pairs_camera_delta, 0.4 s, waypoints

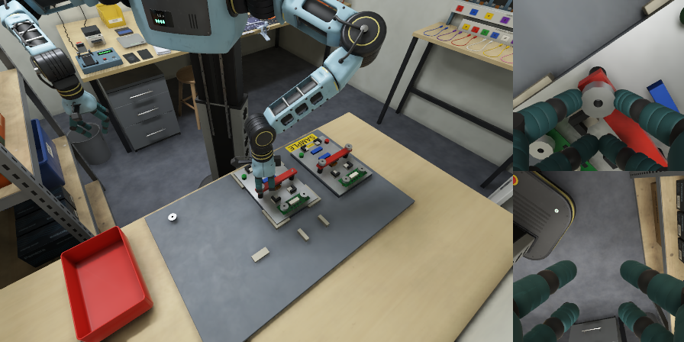R -521 -139 830, -3 60 80, -93 28 -24, 31, tips 19 -23 131, 19 24 131, -19 24 131, -19 -23 131. L 30 45 804, 10 66 74, 0 -75 66, 19, tips 19 17 131, 19 -18 131, -19 -7 127, -19 7 127. Base. Camera 716, -1 -66 -75

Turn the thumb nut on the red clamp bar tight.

R: position x=+0 y=+0 z=+0 grip=+1 thumb thumb_x=+0 thumb_y=-1 thumb_z=+0 index index_x=+0 index_y=+0 index_z=+0 middle middle_x=+0 middle_y=+0 middle_z=+0 ring ring_x=+0 ring_y=+1 ring_z=+0 | L: position x=-5 y=+10 z=-9 rotation rx=+0.4 ry=+31.2 rz=+35.2 grip=-15 thumb thumb_x=+0 thumb_y=-8 thumb_z=-3 index index_x=+0 index_y=+13 index_z=-4 middle middle_x=+0 middle_y=+1 middle_z=-1 ring ring_x=+0 ring_y=-2 ring_z=+0 | base forward=+0 left=+0 turn_left=+0.0
